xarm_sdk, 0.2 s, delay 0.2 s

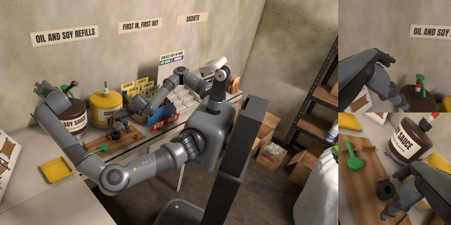R 527 38 77, 0 1 -100, 97 26 0, 88, tips 17 -6 124, 28 97 126, 6 99 125, -13 40 67. L 688 276 365, 37 -67 -65, -92 -17 -35, 96, tips 17 13 122, 29 -106 123, 6 -107 125, -18 -107 121. Base. Camera -117 908 957, 31 -76 -57, -89 -45 11
right.set_servo_cartesian([527.4, 38.0, 76.6, 179.8, -0.3, 104.9])
right.set_gripper_position(778)
right.move_thumb(16.6, -6.2, 123.9)
right.move_index(28.1, 97.0, 126.2)
right.move_middle(5.6, 99.4, 124.6)
right.move_ring(-13.1, 40.5, 66.9)
left.set_servo_cartesian([687.8, 276.0, 364.6, -151.6, -42.5, -99.7])
left.set_gripper_position(850)
left.move_thumb(16.9, 12.6, 122.0)
left.move_index(29.1, -106.0, 123.5)
left.move_middle(5.6, -106.9, 124.6)
left.move_ring(-18.0, -107.0, 121.0)
base.move(0.0, 0.0, 0.0)

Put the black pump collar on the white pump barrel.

right.set_servo_cartesian([532.1, 32.3, 76.4, 179.8, -0.4, 87.5])
right.set_gripper_position(772)
right.move_thumb(16.7, -6.2, 123.9)
right.move_index(28.0, 99.6, 125.4)
right.move_middle(5.6, 99.7, 124.7)
right.move_ring(-13.2, 40.6, 66.9)
left.set_servo_cartesian([687.8, 275.9, 364.6, -151.6, -42.5, -99.7])
base.move(-0.2, 0.0, 0.0)
